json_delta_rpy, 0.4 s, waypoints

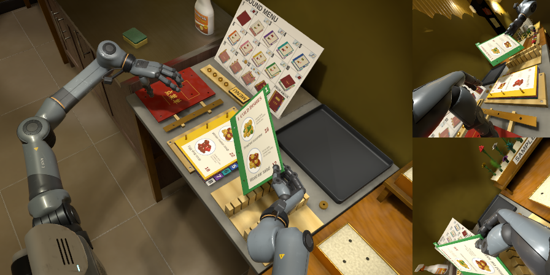R 631 20 252, 29 96 -4, 89 -28 -35, 0, tips 17 40 123, 24 54 124, 6 52 124, -13 51 120. L 535 530 145, 37 -32 -87, -65 58 -49, 96, tips 17 13 122, 29 -106 123, 6 -107 125, -18 -107 121. Base. Camera 222 -327 1042, 30 53 -79, 87 -50 -1

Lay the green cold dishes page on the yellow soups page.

{"right": {"position": {"x": -38.1, "y": 77.2, "z": -46.2}, "rotation": {"roll": 16.2, "pitch": 15.9, "yaw": -12.5}, "thumb": {"thumb_x": 6.3, "thumb_y": 36.4, "thumb_z": -20.6}, "index": {"index_x": -2.0, "index_y": -21.8, "index_z": -11.9}, "middle": {"middle_x": 0.0, "middle_y": -10.9, "middle_z": -5.7}, "ring": {"ring_x": 0.0, "ring_y": -2.9, "ring_z": -1.1}}, "left": {"position": {"x": 0.2, "y": -0.4, "z": 0.2}, "thumb": {"thumb_x": -0.1, "thumb_y": 0.0, "thumb_z": 0.0}}, "base": {"forward": 0.0, "left": 0.1, "turn_left": 0.0}}
